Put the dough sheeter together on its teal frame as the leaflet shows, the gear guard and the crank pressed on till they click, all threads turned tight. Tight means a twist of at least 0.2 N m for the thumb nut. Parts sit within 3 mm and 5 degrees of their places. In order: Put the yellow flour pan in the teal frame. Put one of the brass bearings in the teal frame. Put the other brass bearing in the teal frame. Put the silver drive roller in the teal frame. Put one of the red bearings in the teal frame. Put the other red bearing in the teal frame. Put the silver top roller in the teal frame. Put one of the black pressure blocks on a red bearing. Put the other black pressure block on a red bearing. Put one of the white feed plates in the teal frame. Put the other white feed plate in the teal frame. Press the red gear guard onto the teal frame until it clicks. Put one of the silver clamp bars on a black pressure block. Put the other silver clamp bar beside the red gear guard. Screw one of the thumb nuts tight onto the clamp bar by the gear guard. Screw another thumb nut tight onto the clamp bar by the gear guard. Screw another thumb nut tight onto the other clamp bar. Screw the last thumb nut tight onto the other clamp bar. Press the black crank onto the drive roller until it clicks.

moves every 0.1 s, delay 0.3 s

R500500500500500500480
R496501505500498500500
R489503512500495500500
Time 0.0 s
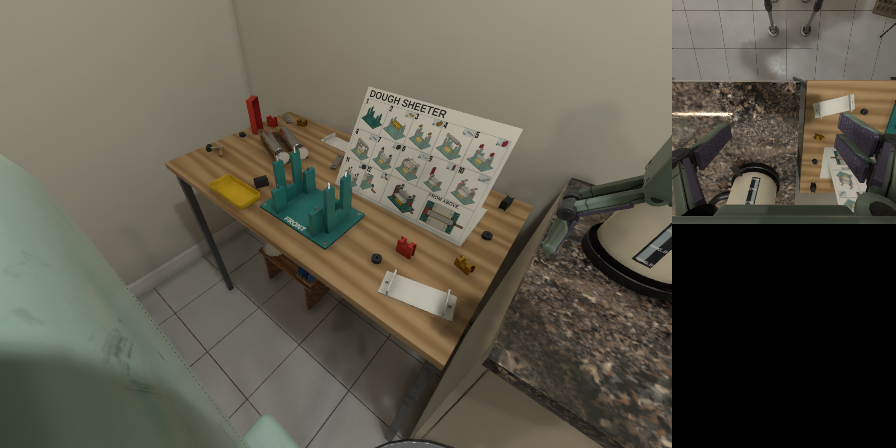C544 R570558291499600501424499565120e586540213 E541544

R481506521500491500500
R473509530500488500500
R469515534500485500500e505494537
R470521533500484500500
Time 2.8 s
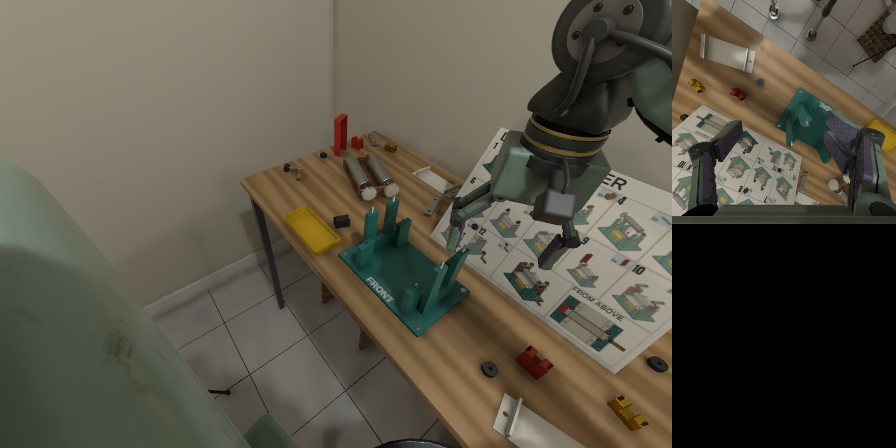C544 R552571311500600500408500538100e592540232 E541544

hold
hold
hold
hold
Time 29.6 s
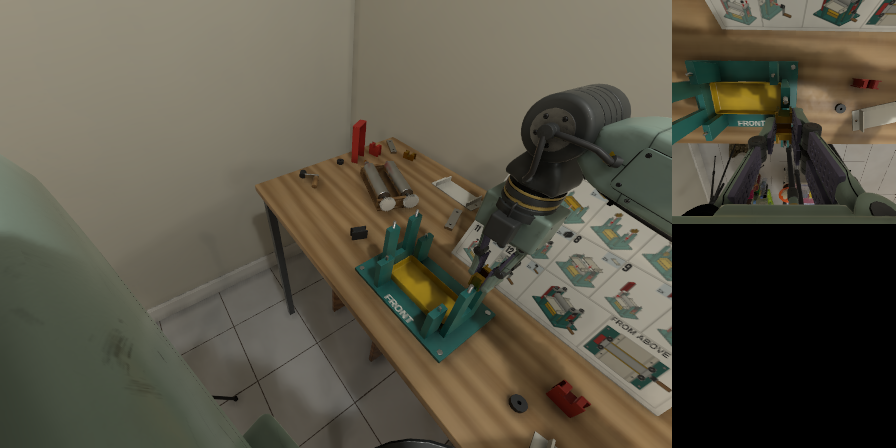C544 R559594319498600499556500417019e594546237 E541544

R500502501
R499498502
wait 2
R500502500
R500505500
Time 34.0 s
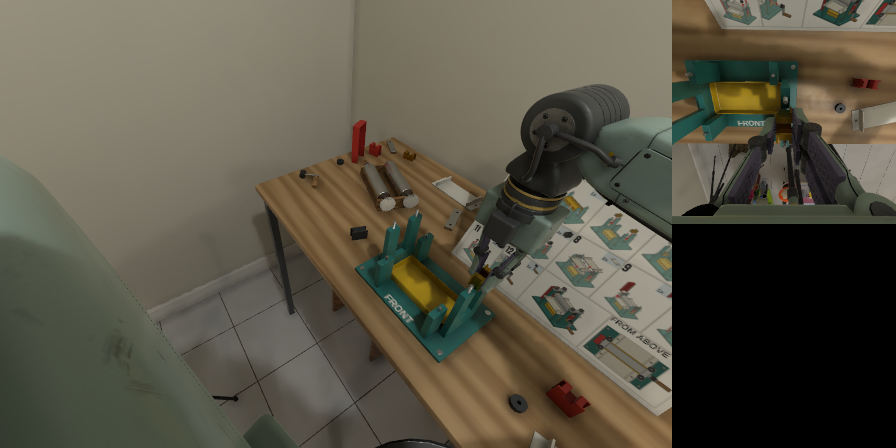C544 R559594319498600499556500417019e594546237 E541544

R500499499
R500503500
R500506500
R500506500
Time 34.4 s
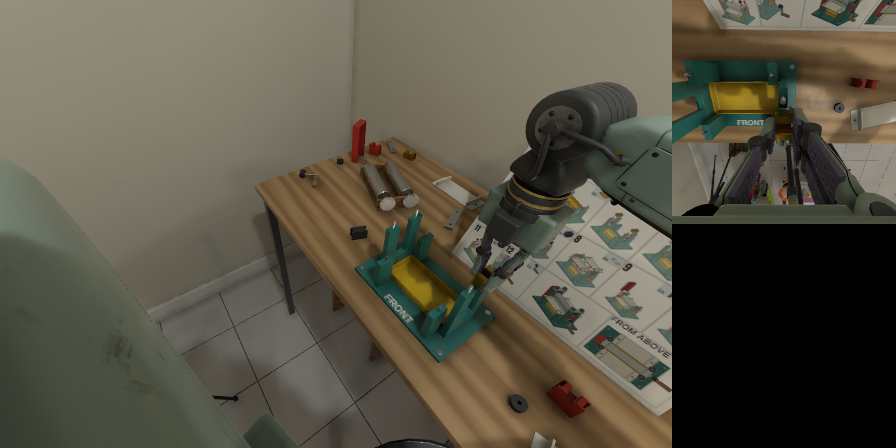C544 R559593318498600499556500417019e594546236 E541544

R500507500
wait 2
R500504500
R500501500
R499501501
hold
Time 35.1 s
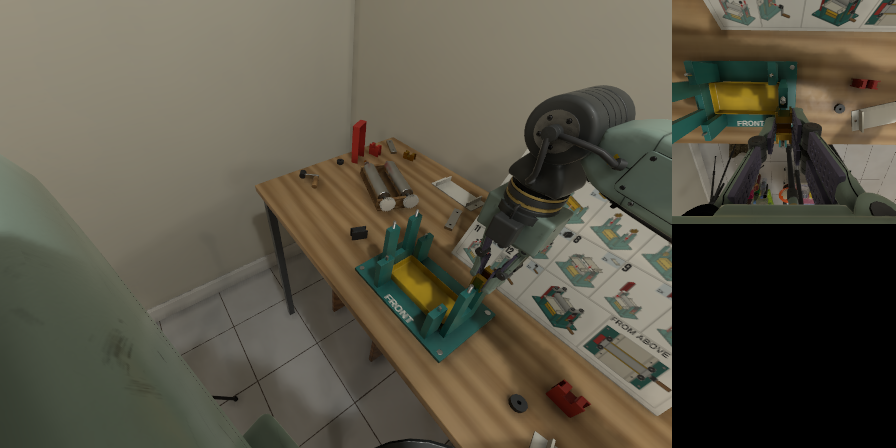C544 R559594318498600500556501417019e594546236 E541544

R499502501
R500503501
R500504500
R500503500
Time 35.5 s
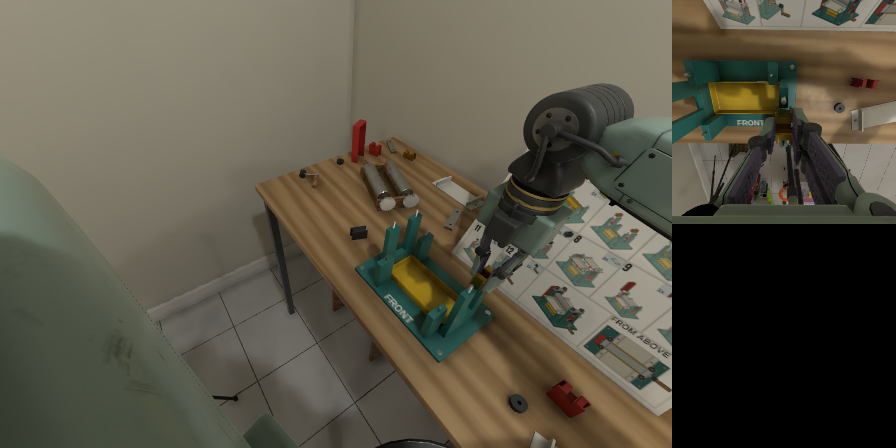C544 R559594318498600499556500417019e594546236 E541544

R500502500
hold
hold
hold
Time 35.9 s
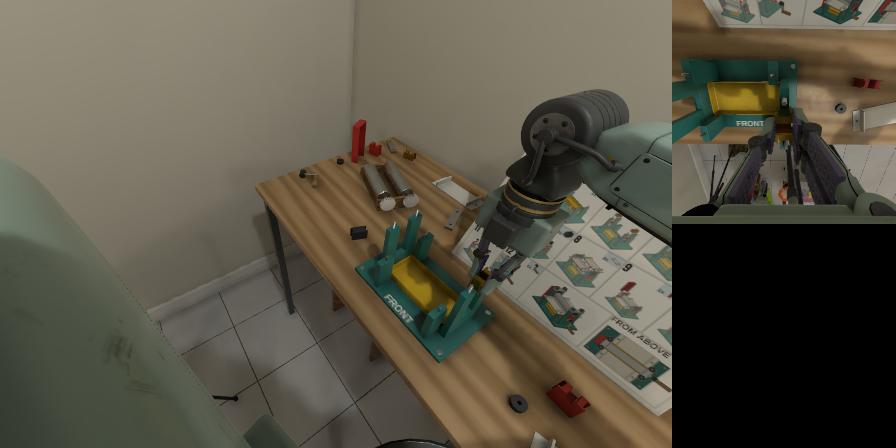C544 R559595318498600499556500417019e594547236 E541544

R500510500
R500521500
R500532499
R501536499
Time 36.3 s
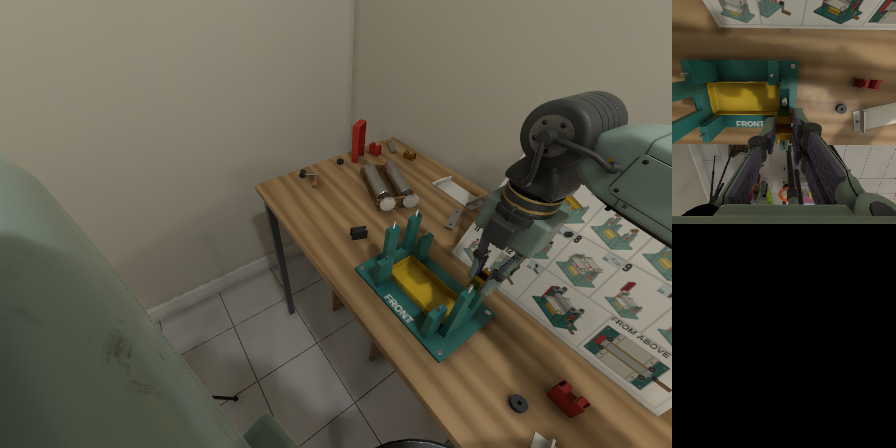C544 R559596318498600499556500417019e594547236 E541544

R501534499
R500527500
R500519500
R500511499
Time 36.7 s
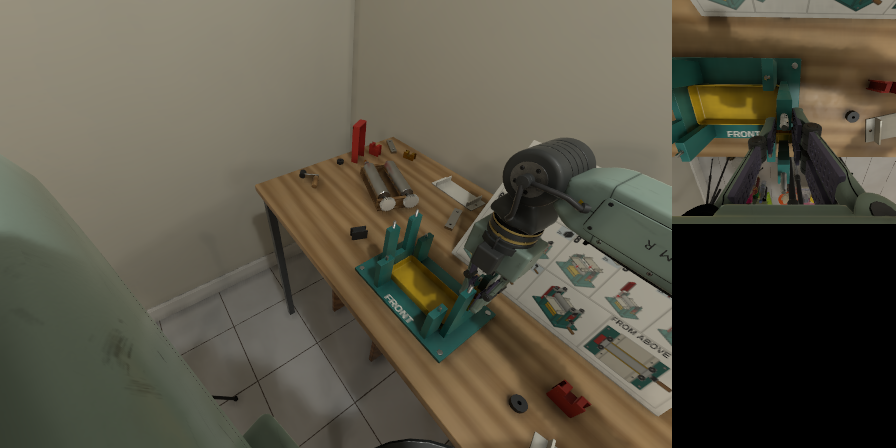C544 R559610318498600499556500417019e596552236 E541544

R500504499e501506501
Re501504501
hold
hold
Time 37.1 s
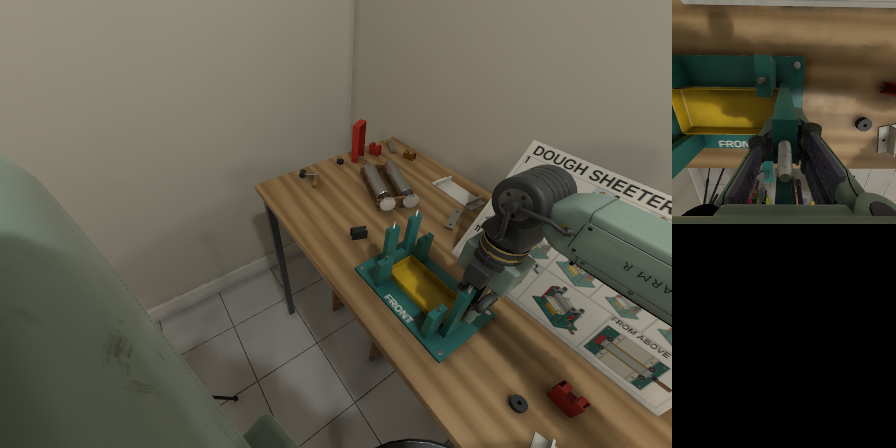C544 R559617318498600499556501417019e597556236 E541544

R501502500500500500510
hold
hold
R500500500
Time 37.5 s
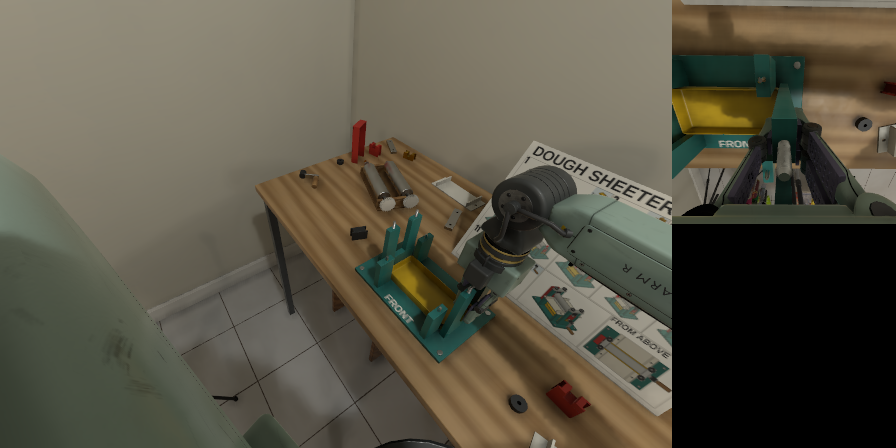C544 R559618318498600499556501417019e597557236 E541544

R500497500
R500489500
R502479502500502500500
R510468507500506500500
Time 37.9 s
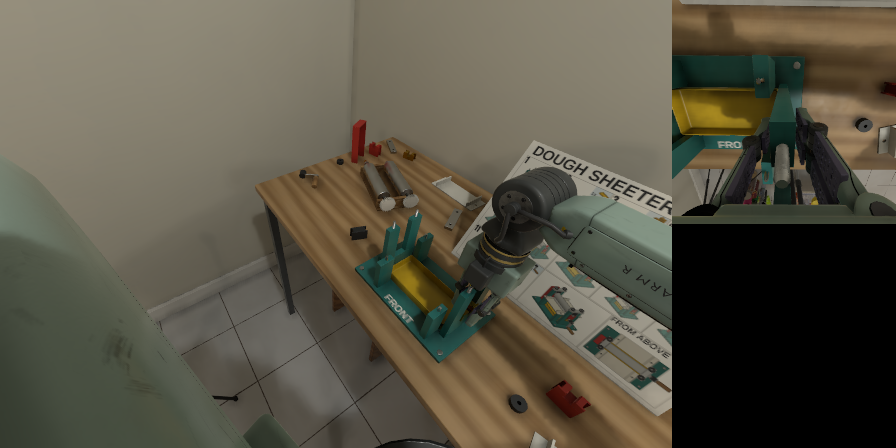C544 R559618318498600499556501417029e597557236 E541544

R518461513499509500513
R526461517499512500500
R532465520500515499500
R532476523501516499500
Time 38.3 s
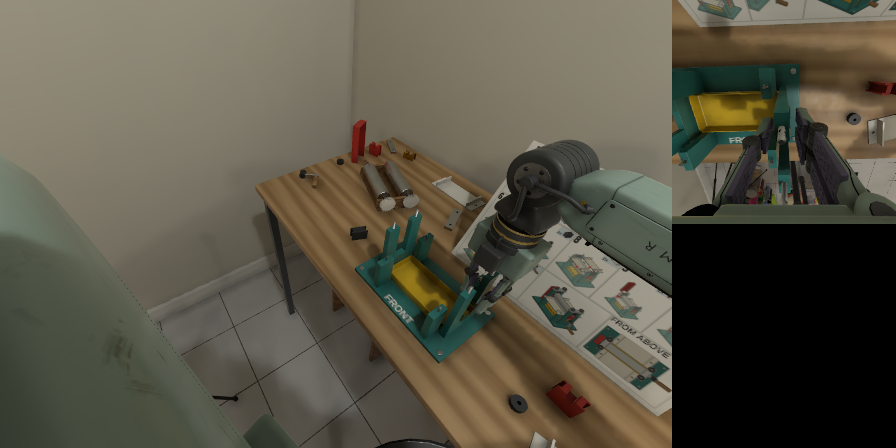C544 R562607320498600499551501414029e596553236 E541544

R528486527500517499500
R519502529500517499500
R510515528501516499500
R504521520501513499500
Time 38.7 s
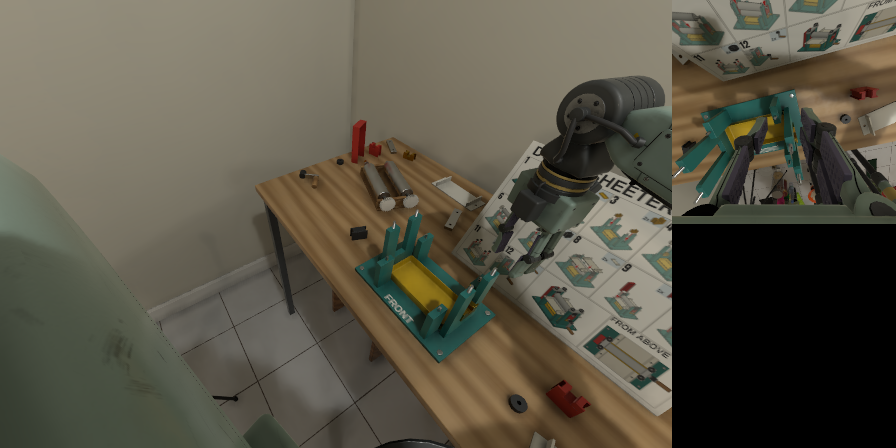C544 R575594330498600500530500405042e593545241 E541544

R500521511500508499500
R499513504e502508504
R500505501501501500500
hold
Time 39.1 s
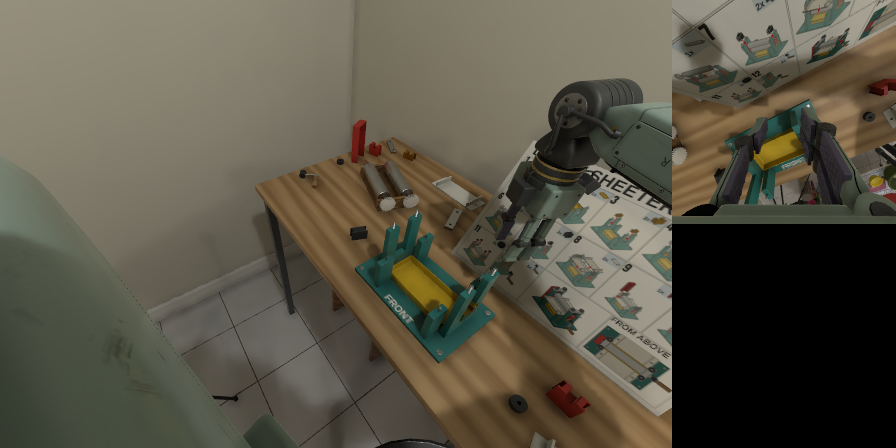C544 R579599340498600499509500400042e593545250 E541544

hold
hold
B505503503
B514510509
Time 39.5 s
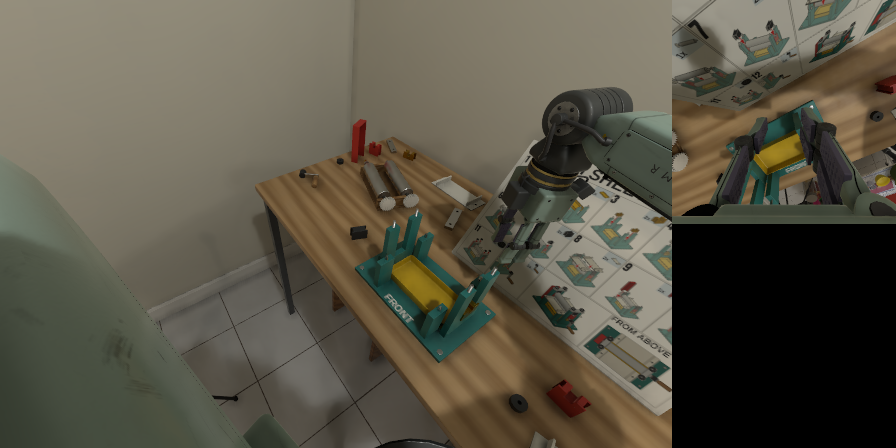C544 R579601340498600500507500400042e593547251 E541544

B525518517
B534524523
B541529527
B546534530
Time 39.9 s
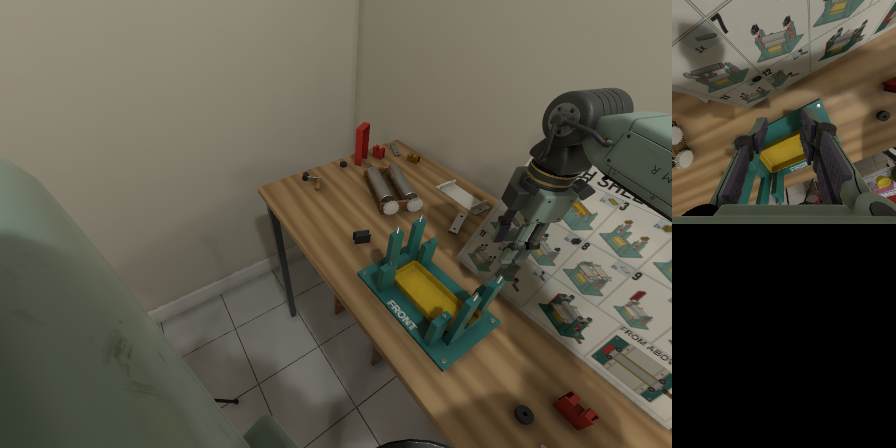C544 R579601341498600501507501400042e594547249 E541543

B550537533
B551538534
B551537533
B547534531
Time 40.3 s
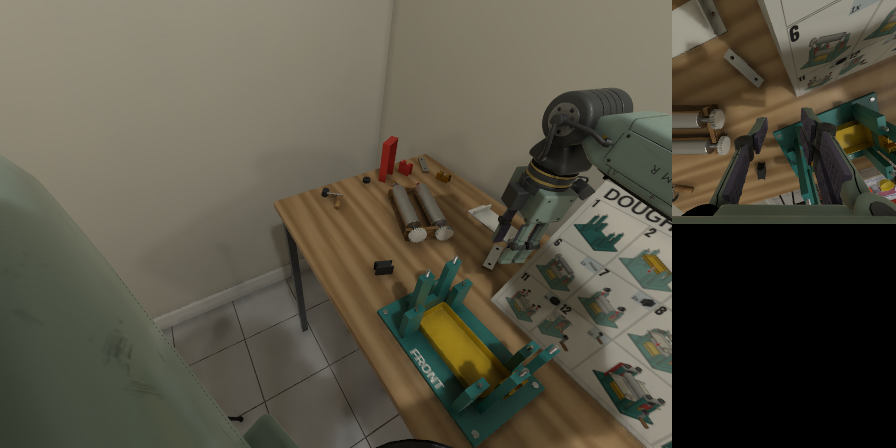C544 R579601340498600500507500400042e594547246 E541544

B542530528
B535526524
B527520518
B518513513
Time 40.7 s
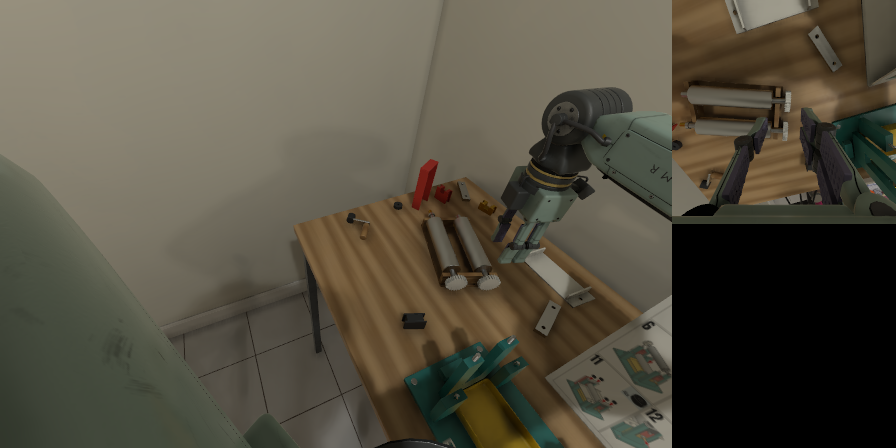C544 R579602340498600500507500400042e593547247 E541544

B508505506
hold
hold
hold
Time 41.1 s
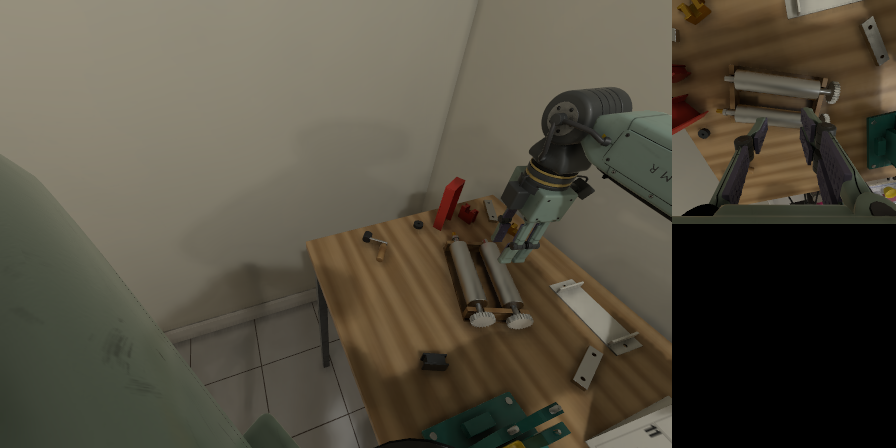C544 R579602340498600500507500400042e593547250 E541544

hold
hold
hold
E496501
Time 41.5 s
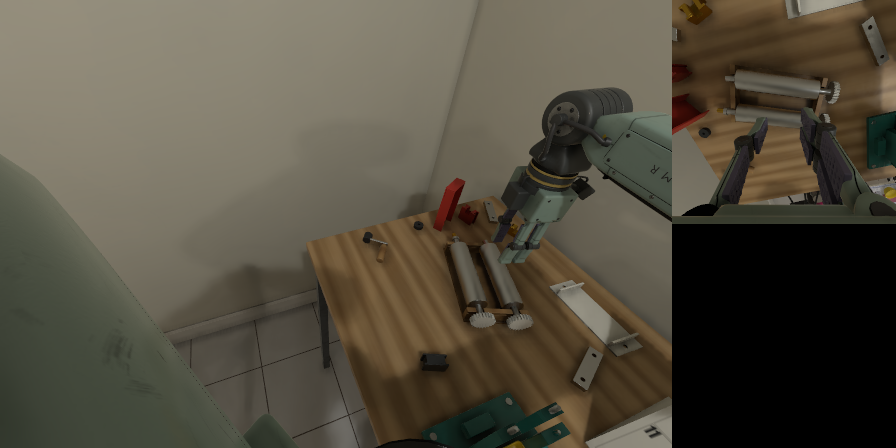C544 R579601340498600500507500400042e593547251 E541544

E480503
E454506
E423510
E393515
E369518
E351521
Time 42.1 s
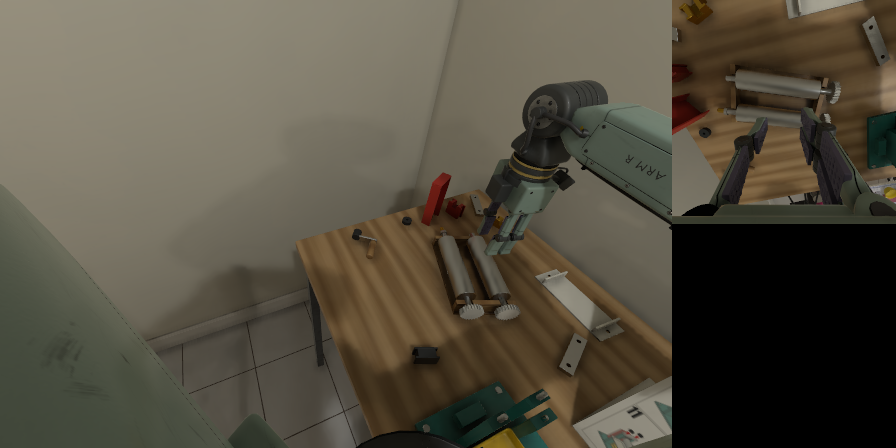C545 R570601346498600500515500401042e591547258 E536544

E344522
E347521
E358520
E376517
